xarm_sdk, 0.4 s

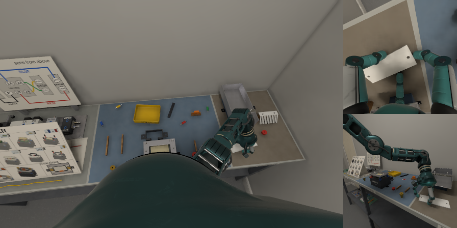R 332 -403 874, 0 0 -100, 79 61 0, 69, tips 0 -43 151, 37 21 150, -37 22 151. Base. Camera 97 -10 1688, 51 -8 -86, -16 -99 0
arm.set_servo_cartesian([332.2, -402.7, 873.6, -180.0, -0.1, 127.4])
arm.set_gripper_position(397)
arm.move_thumb(0.0, -42.9, 150.6)
arm.move_index(36.8, 21.2, 150.3)
arm.move_middle(-37.4, 21.6, 150.6)
base.move(0.0, 0.0, 0.0)

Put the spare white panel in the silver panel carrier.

arm.set_servo_cartesian([331.2, -402.0, 863.1, -179.9, -0.2, 127.4])
arm.set_gripper_position(331)
arm.move_thumb(0.0, -36.3, 143.0)
arm.move_index(31.4, 18.1, 145.8)
arm.move_middle(-31.6, 18.5, 146.1)
base.move(-0.2, 0.0, 0.0)
